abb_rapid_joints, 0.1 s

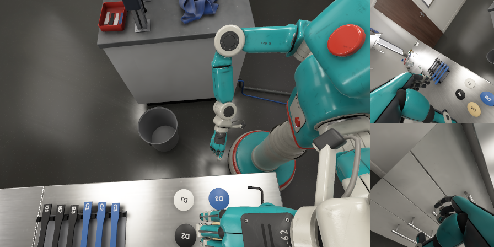R joints 103 15 -135 105 155 15 -64, 315 68 90, 6 25 -97, 25 93 26, 30, tips 10 3 72, 10 58 72, 4 29 49, -7 27 43, -14 26 39. L joints 163 32 -102 35 101 -109 3, 351 252 556, 0 0 -100, -100 0 0, 63, tips 10 8 81, 14 -69 82, 3 -70 83, -8 -70 80, -19 -69 68. Torso joints 197. Camera 390 235 816, 5 -37 -93, -100 5 -8
T_ROB_R: MoveAbsJ [102.8,15.1,-134.8,105.4,154.9,15.0,-63.9], vmax, fine, tool0;
T_ROB_R: g_MoveTo 30.2;
T_ROB_R: Set_thumb [10.2,3.4,72.5];
T_ROB_R: Set_index [9.8,58.3,72.3];
T_ROB_R: Set_middle [4.4,28.7,49.3];
T_ROB_R: Set_ring [-6.8,26.7,43.2];
T_ROB_R: Set_little [-14.3,25.7,39.0];
T_ROB_L: MoveAbsJ [162.6,31.9,-102.2,35.2,101.2,-108.5,2.9], vmax, fine, tool0;
T_ROB_L: g_MoveTo 63.4;
T_ROB_L: Set_thumb [9.9,7.6,81.3];
T_ROB_L: Set_index [13.9,-69.4,82.1];
T_ROB_L: Set_middle [2.6,-69.8,82.7];
T_ROB_L: Set_ring [-8.3,-70.3,80.2];
T_ROB_L: Set_little [-18.6,-68.6,67.6];
Set_torso [196.6];

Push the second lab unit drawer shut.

Stop;
